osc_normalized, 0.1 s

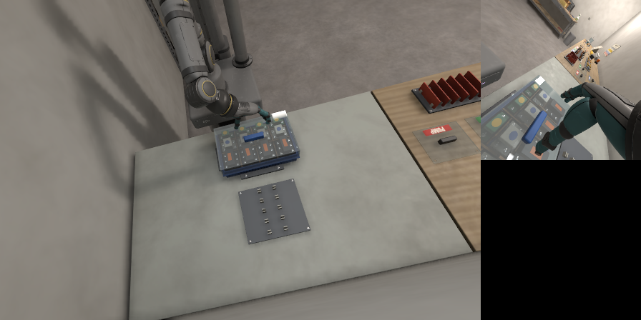R 330 123 175, -1 1 -100, 2 100 1, 81, tips 13 -10 103, 18 89 104, 4 89 105. Base. Camera 781 102 773, -48 -6 -87, 19 97 -17

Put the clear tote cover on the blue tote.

done
